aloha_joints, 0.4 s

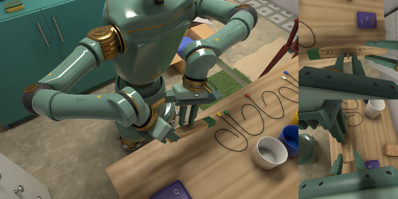R joints 116 68 -77 108 -94 89 101, 554 -255 122, 25 51 -82, 96 0 29, 31. L joints 128 -10 -89 70 119 -87 87, 549 -188 120, 28 -31 -91, -40 -90 18, 22. Torso joints 147. Camera 763 -489 699, -48 36 -80, 59 81 0
[2.226, -0.181, -1.547, 1.229, 2.085, -1.526, 1.516, 0.20, 2.016, 1.191, -1.351, 1.885, -1.649, 1.549, 1.759, 0.29, 0.147]

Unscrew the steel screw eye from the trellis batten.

[2.124, -0.193, -1.411, 1.230, 1.993, -1.676, 0.591, 0.20, 2.016, 1.192, -1.351, 1.885, -1.647, 1.547, 1.759, 0.20, 0.147]
